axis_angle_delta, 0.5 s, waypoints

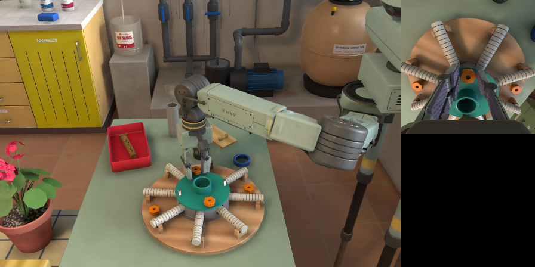R 692 97 89, 0 0 -100, -93 -36 0, 34. Base. Camera 626 929 775, 5 -83 -56, -100 -4 -2

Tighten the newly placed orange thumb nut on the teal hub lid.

position: 0.0 0.0 0.0; rotation: 0.00 -0.01 1.00 17.2; gripper: 2.4
base: 0.0 0.0 0.0
